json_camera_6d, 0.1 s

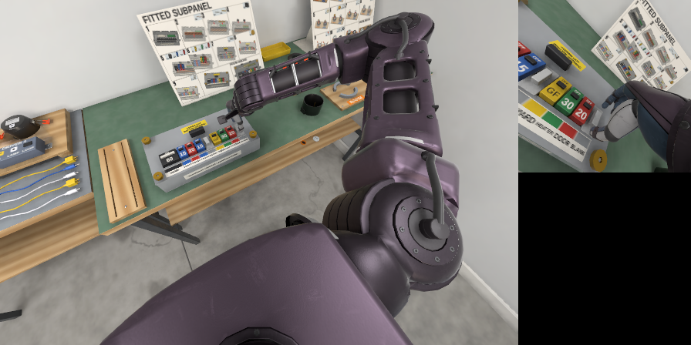R -73 -161 573, 2 46 89, -49 -77 41, 25, tips 13 13 104, 13 65 106, 5 37 62, -9 34 55, -18 33 48. Base. Camera 1375, 0 -47 -88
{"arm": {"position": [-0.073, -0.161, 0.573], "rotation": [-0.871, 0.442, -0.215, -0.491, -0.769, 0.409], "gripper": 0.025, "thumb": [0.013, 0.013, 0.104], "index": [0.013, 0.065, 0.106], "middle": [0.005, 0.037, 0.062], "ring": [-0.009, 0.034, 0.055], "little": [-0.018, 0.033, 0.048]}, "base": [0.000, 0.000, 0.000]}

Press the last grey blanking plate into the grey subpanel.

{"arm": {"position": [-0.073, -0.181, 0.536], "rotation": [-0.871, 0.441, -0.215, -0.491, -0.769, 0.410], "gripper": 0.025, "thumb": [0.013, 0.013, 0.105], "index": [0.013, 0.065, 0.106], "middle": [0.005, 0.037, 0.062], "ring": [-0.009, 0.034, 0.055], "little": [-0.017, 0.033, 0.049]}, "base": [0.000, 0.000, 0.000]}
